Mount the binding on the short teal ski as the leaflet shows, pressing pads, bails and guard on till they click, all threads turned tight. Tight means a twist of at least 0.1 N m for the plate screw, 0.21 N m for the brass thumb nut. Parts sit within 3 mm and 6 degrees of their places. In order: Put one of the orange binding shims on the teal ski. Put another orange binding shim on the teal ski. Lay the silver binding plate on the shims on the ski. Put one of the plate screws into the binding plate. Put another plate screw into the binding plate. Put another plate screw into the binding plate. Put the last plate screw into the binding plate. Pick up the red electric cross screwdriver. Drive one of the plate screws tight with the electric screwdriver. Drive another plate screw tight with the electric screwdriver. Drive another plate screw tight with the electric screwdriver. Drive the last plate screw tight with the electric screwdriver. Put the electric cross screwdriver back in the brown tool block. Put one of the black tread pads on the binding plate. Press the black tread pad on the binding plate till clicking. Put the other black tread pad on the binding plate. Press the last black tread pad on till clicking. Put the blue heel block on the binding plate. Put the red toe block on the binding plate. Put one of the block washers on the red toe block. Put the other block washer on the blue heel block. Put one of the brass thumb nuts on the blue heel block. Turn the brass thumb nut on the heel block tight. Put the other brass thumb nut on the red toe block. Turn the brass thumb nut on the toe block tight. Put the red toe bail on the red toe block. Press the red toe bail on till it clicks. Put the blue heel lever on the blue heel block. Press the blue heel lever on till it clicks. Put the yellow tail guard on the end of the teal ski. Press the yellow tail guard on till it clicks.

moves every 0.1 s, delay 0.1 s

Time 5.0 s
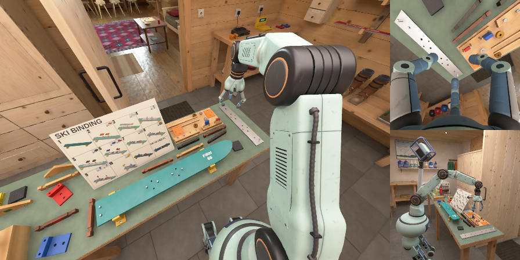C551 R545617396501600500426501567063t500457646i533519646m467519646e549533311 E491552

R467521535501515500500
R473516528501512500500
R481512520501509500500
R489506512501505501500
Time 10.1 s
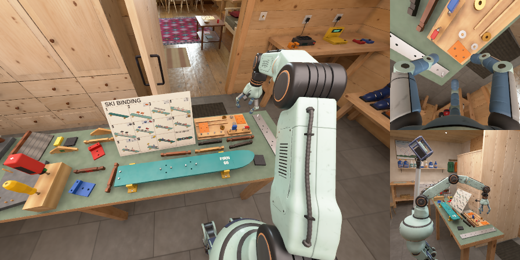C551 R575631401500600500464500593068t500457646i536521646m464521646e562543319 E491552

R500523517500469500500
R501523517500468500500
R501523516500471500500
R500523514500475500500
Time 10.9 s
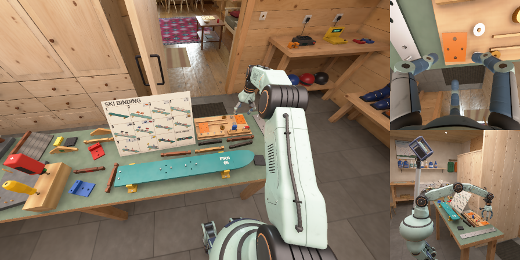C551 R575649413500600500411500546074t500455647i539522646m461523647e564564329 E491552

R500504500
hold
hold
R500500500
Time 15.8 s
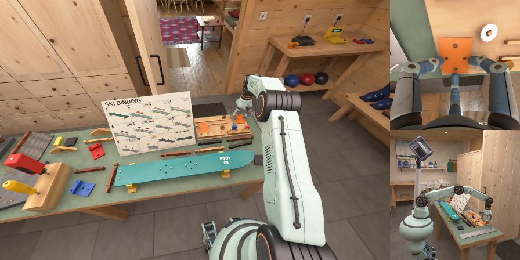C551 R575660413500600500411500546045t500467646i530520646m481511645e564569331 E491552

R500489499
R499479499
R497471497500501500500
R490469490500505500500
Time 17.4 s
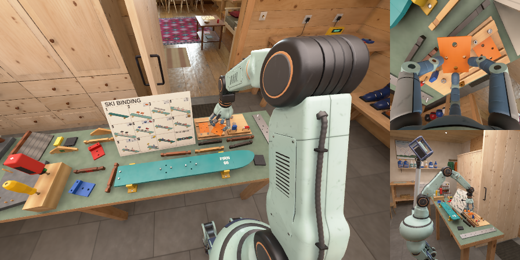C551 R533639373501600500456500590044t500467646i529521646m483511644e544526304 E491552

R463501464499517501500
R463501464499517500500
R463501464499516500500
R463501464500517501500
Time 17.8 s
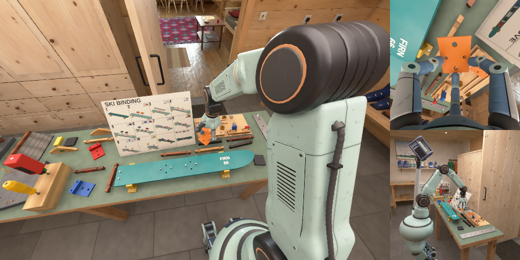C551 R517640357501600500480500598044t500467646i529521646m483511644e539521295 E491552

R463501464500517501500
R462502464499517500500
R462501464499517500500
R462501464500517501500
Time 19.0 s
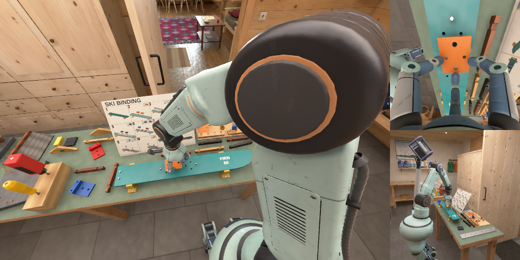C551 R480641321500600500537500593044t500467646i529521646m483511644e524516281 E491552

hold
hold
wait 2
R498501500500500501500
R496502499
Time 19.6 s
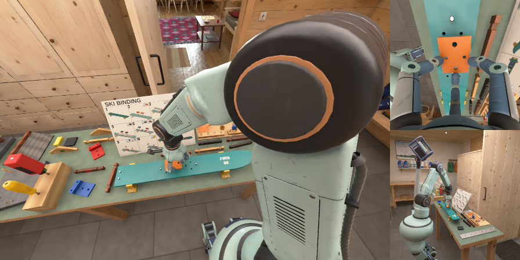C551 R479641321500600499538501593044t500467646i529521646m483511644e524516281 E491552

R490503496501501501500
R484504494501502502500
R482506494501503502500
R484506495501503502500
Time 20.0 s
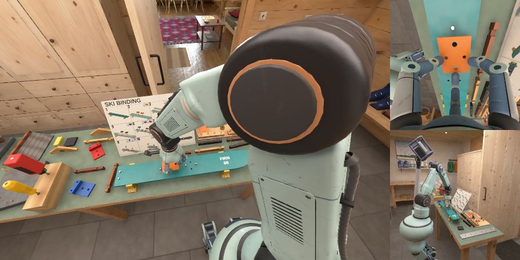C551 R475643319498600500539501592044t500467646i529521646m483511644e522517281 E491552

R490504496
R495502498
hold
hold
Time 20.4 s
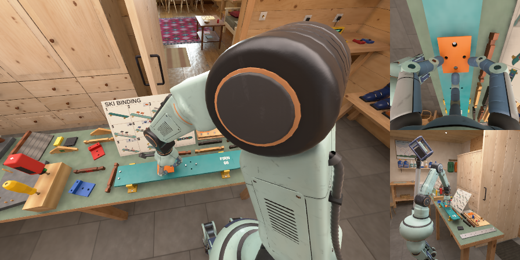C551 R470645318497600501541500591044t500467646i529521646m483511644e520518281 E491552

hold
R500501500
R500502500
R500504500
R500505500
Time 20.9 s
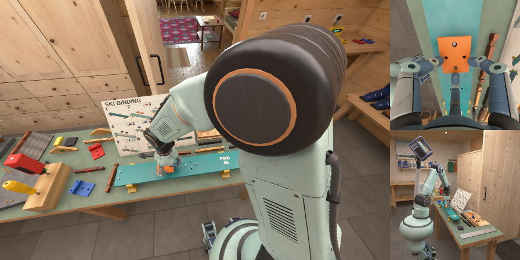C551 R470645318497600501541501591044t500467646i529521646m483511644e519518281 E491552

R500505500
R500505500
R500506500
R500505500
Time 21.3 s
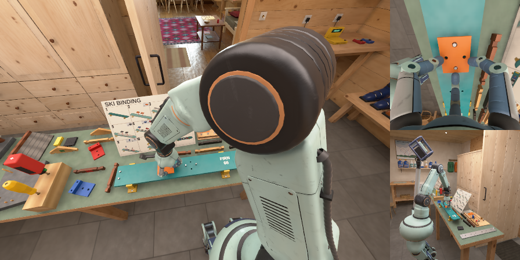C551 R470648318497600501541501591044t500467646i528521646m483511644e518519282 E491552

R500504500
R500503500
R500500500
hold
hold
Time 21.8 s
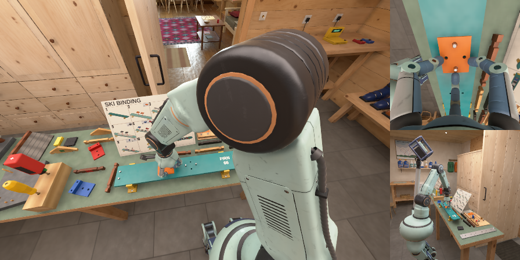C551 R470649318497600501541501591044t500467646i528521646m483511644e518520283 E491552

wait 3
Rt500512496i488489495
Rt500509497i491491496m505496497
R500499500t500499499i500496499m493503501
Rt500491500i508501500m481510502
Rt500489501i511502501m479512503
Rt500490501i512503501
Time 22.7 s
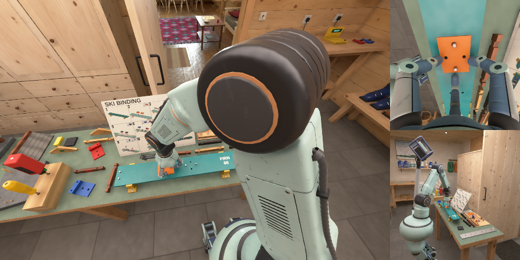C551 R470648318497600501541501591055t500462646i531520646m473516646e518520283 E491552

Ri506502500
Ri502501500
hold
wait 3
R500498500
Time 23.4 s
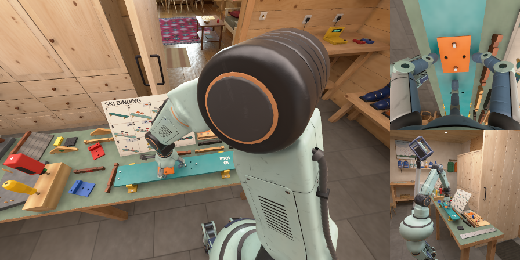C551 R470648317497600501541501591075t500455647i540523647m462522647e518520283 E491552

R500495500
R500490500
R501486501
R506487505500497499500
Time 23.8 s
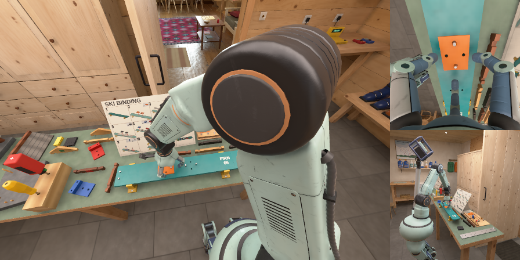C551 R470645318497600501541500591075t500455647i540523647m462522647e519519282 E491552

R512492511500493499500
R522498522500486500500
R532501531500479499500
R539502537501475499500
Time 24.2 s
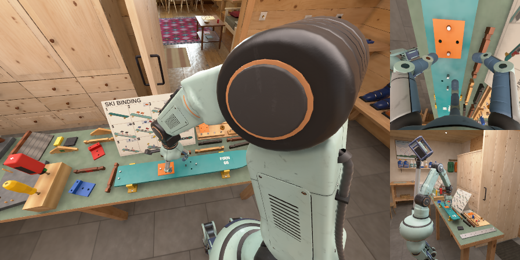C551 R478643325497600501527500596075t500455647i540523647m462522647e523517282 E491552

R541502539501474499500
R543502541501473499500
R542502541501473499500
R542502541500473499500
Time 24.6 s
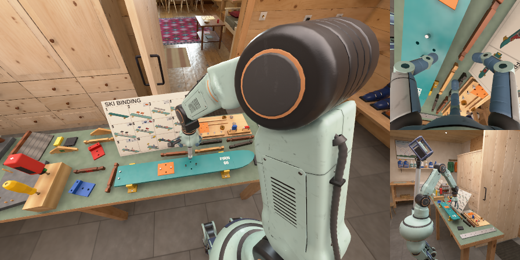C551 R496643342497600500488499599075t500455647i540523647m462522647e529518289 E491552

R542502540500472498500
R542502541501472498500
R541502541501473499500
R535504542501473499500
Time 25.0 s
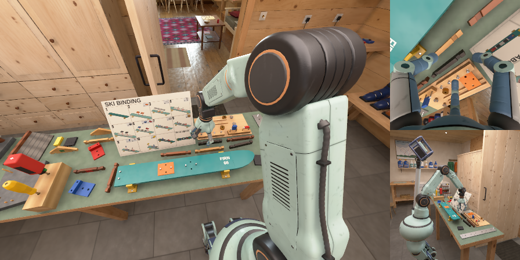C551 R514644359499600500449499586075t500455647i540523647m462522647e535522297 E491552

R525506543501473499500
R508509544500473499500
R493511543500475499500
R487511536501480499500
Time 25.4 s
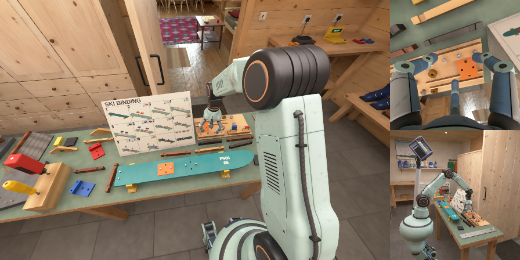C551 R522647378499600499420500560075t500455647i540523647m462522647e539531308 E491552

R487509526501486499500
R491505516501491499500
R495503509501495500500
R498501504
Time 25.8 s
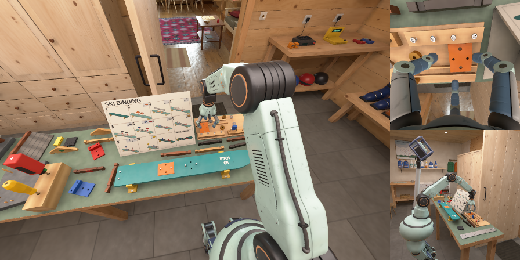C551 R518650388501600500410501543075t500455647i540523647m462522647e536541316 E491552

hold
R500500500500500500500
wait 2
R498500500502499500500t500499500i501500500m498501500
R497502500504499500500
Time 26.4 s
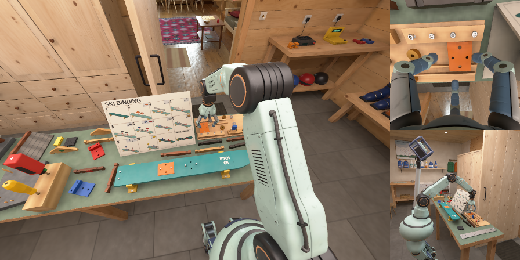C551 R517651388500600500410500543075t500455647i540523647m462522647e535542317 E491552

R494505499509497501500
R492509499512496501500
R494511500510497500500
R496514501506498500500
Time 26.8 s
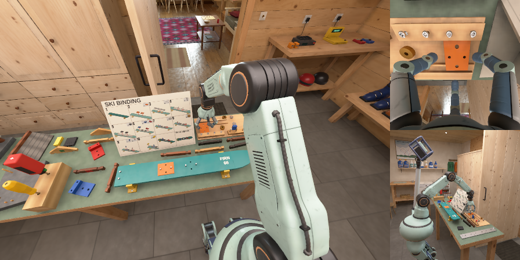C551 R515653389499599512408495539077t500454647i540523647m460523647e534539314 E491552

R498515502
R499513502
R500508502
R500504501
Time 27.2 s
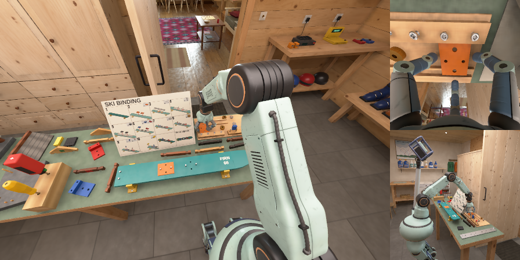C551 R514659390499599517407493537077t500454647i540523647m460523647e533541315 E491552

hold
Ri500501500
Rt500505500i496498500m504497500
hold
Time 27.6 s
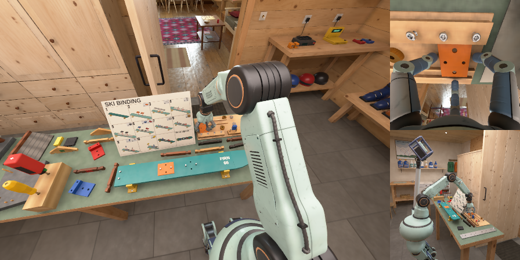C551 R514660390499599517407493537076t500454647i540523646m460523647e533541316 E491552

Rt500505500i496498500m505497500
Rt500505500i496498500m505498500
Rt500505500i496498500m505497500
Rt500500499i500500501m505497500
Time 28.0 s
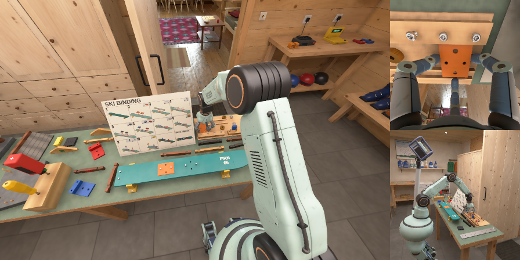C551 R514660390499599517407493537066t500460647i536521646m465520647e533541316 E491552

Rt500499500i501500500m505497500
Rm505497500
Rm505497500
Rt500501500i499499500m502499499
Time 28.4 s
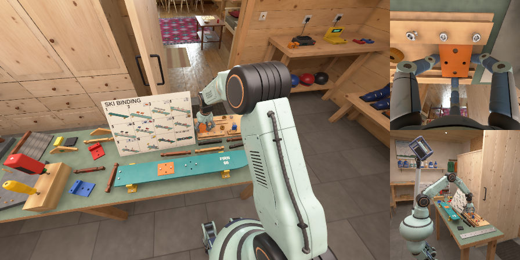C551 R514660390499599517407493537063t500459647i537522647m471517647e533541316 E491552

Rt500506499i492495499m507496498
Rt500512497i486491497m512493495
Rt500515496i482489495m516491493
hold
Rm514492495
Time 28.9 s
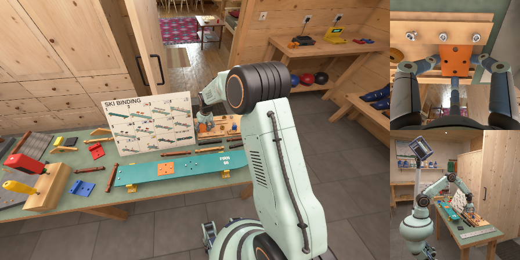C551 R514660390499599517407493537057t500461646i534521646m474515646e533541316 E491552

Rm513492495
hold
Ri485489495
R500498500
R500495500
R500488500
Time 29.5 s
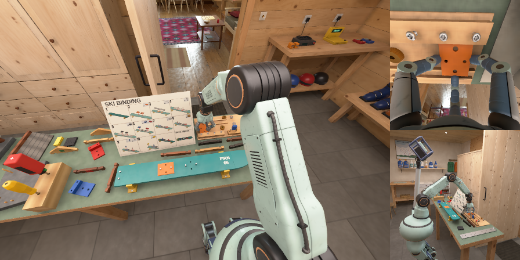C551 R514659390499599517407493537055t500462646i533521646m475514645e533541315 E491552

R501483499500501500500t500511498i486490496m512494496
R503481497500503501500
R504483494499505501500t500509498i489493497m510495497
R508488488498509501500t500507499i492496498m507496498
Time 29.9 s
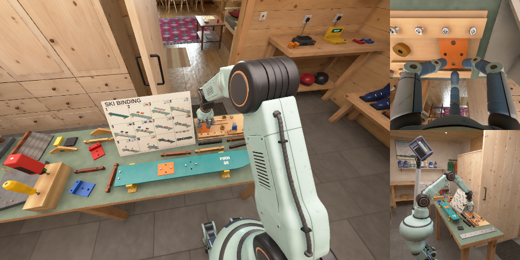C551 R514653389499599517408492539025t500475643i519511642m488507641e534537313 E491552

R509493487498510501500t500498504i504502505m494503506
R505497493t500496504i505503506m493504507
Rt500498503i504502505m495503506
R500500500500500500500t500503501i499499502m501500502
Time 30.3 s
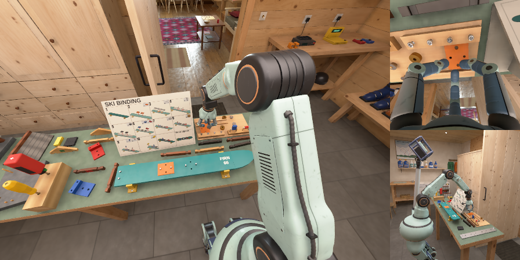C551 R517649385499599515413492549023t500477646i518510645m488507645e536533310 E491552

Rt500505500i496498500m504498500
Rt500505500i495497500m505497500
Rt500505500i495497500m505497500
Rt500505500i495497500m505497500
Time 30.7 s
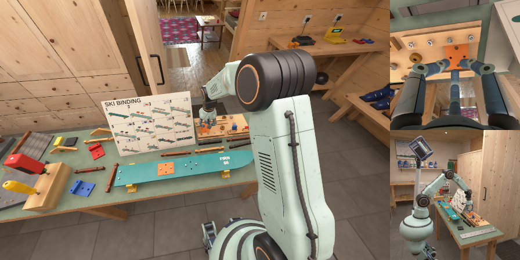C551 R517649385499599515413492549017t500481646i516509647m490506647e536533310 E491552

Rt500505500i495497500m505497500
Rt500505500i495497500
Rt500505500i495497500m503498500
Rt500505500i495497499
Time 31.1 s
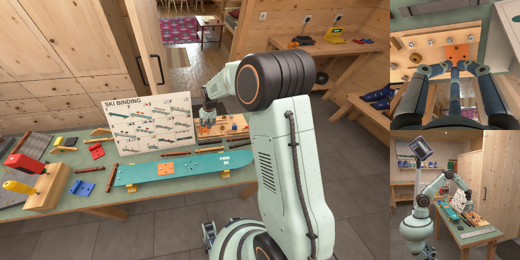C551 R517649385499599515413492549005t500487647i510506647m495503647e536533310 E491552

Rt500493500i506504499m489506499
Rt500480500i517510499m479512499
Rt500469499i528516499m470518499
Rt500472500i527516500m472516500
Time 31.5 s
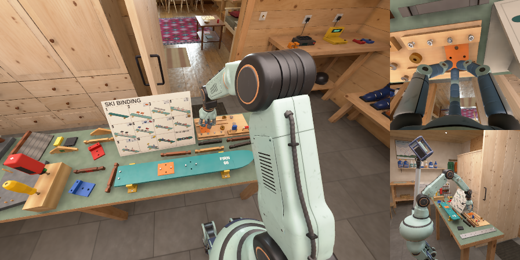C551 R517649385499599515413492549016t500482647i513508646m488507647e536533310 E491552

hold
hold
Ri503502500
Rm499501500
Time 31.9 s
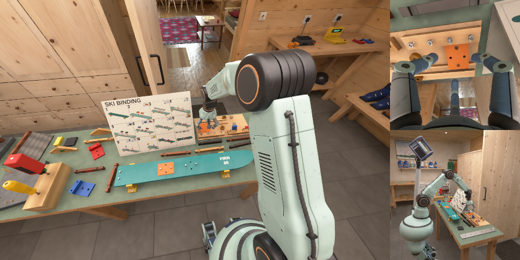C551 R517649385499599515413492549075t500454647i539523646m461522647e536533310 E491552

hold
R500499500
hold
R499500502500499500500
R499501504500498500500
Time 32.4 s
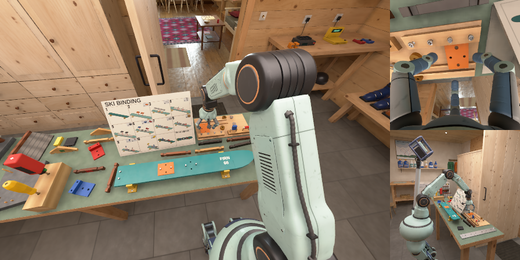C551 R517649385499599515413492548076t500454647i540523647m460523647e536533309 E491552

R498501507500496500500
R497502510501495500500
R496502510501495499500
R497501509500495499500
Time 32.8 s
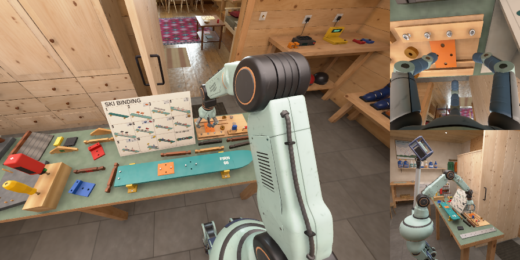C551 R516650388499599516410492543076t500454647i540523647m460523647e536535311 E491552

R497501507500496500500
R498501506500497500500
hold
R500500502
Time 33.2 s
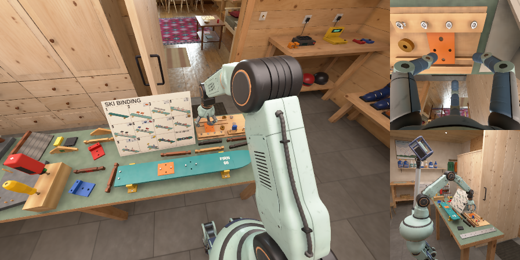C551 R515650391499599515408493538076t500454647i540523647m460523647e535537313 E491552

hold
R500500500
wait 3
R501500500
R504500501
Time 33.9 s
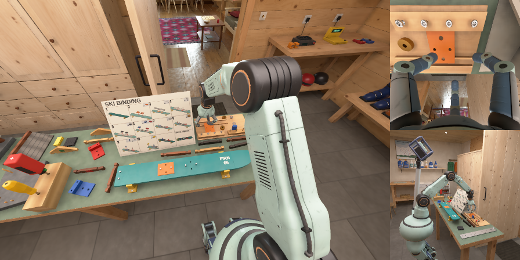C551 R515650391499599516408493538076t500454647i540523647m460523647e535538313 E491552

R507500502501499500500
R509500502
R510500502500500501500
R510500502500500501500
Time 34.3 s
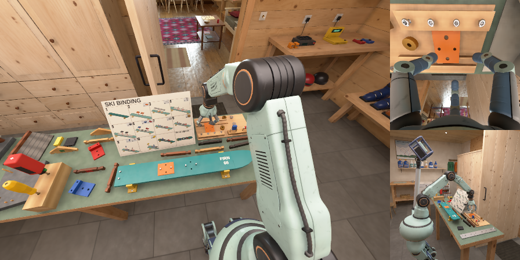C551 R518650392498599516407492537076t500454647i540523647m460523647e536537313 E491552

R509500502
R507500502
R505500502
R503500501
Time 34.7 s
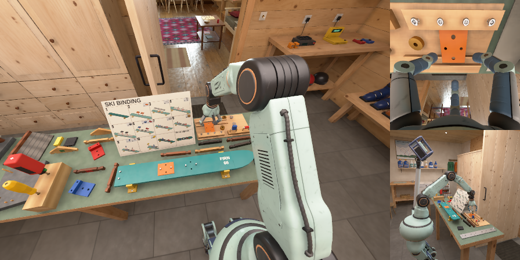C551 R522650393498599516408491537076t500454647i540523647m460523647e538537314 E491552

hold
hold
R500500500
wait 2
R501502499
R501505498501500500500
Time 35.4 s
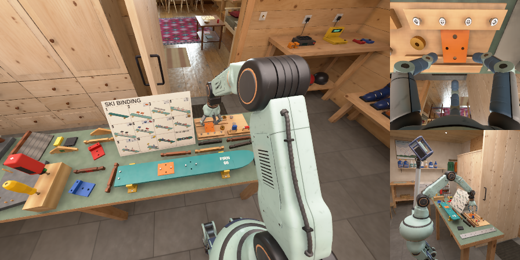C551 R522650393498599516408492537076t500454647i540523647m460523647e539537314 E491552

R501511498
R500516498501500500500
R500518500
R500517502
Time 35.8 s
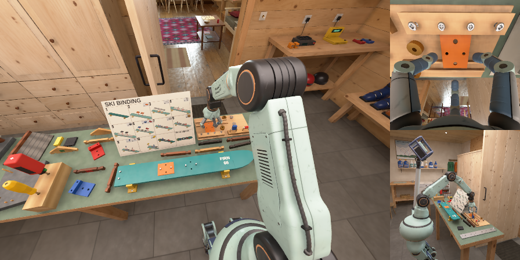C551 R522655392498598518408491537076t500454647i540523647m460523647e538539315 E491552

R500512502
R500506502
hold
R500501500
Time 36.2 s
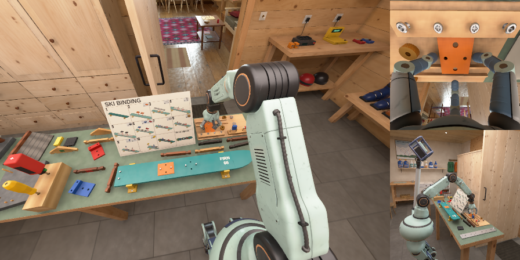C551 R522660393498598518408491537077t500454647i540523646m460523647e538542317 E491552

hold
Rt500505500i496497500m504498500
hold
R500501500t500505500m504498500
Rt500506500i496498500m504497500
Rt500506500i496498500m504497500
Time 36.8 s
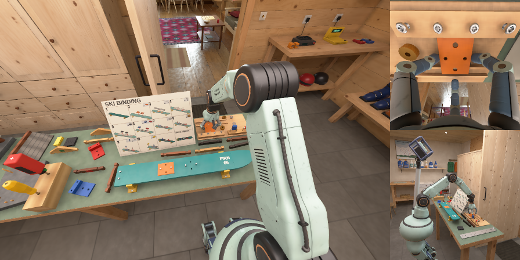C551 R522660393497598518408491537069t500458647i538522646m463521647e538542317 E491552

Rt500501499i500500501m504497500
Rm505498500
Rm505498500
Rm505498500
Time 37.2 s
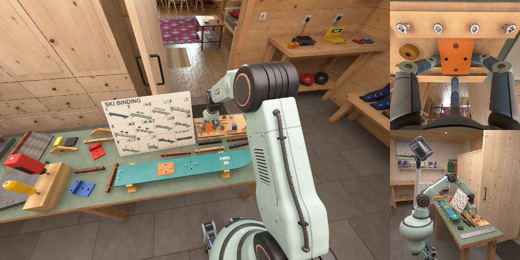C551 R522660393497598518408491537064t500460647i537522647m468518647e538542317 E491552

Rm504497500
Rt500500501m504497500
Rm504497500
Rm505498500
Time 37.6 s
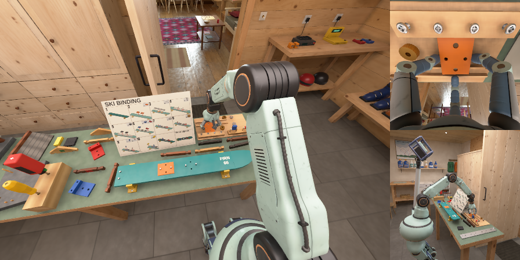C551 R522660393497598518408491537061t500460646i537522647m473515647e538542317 E491552

Rm505498500
Rm505497500
Rt500500499m504497500
Rm504497500
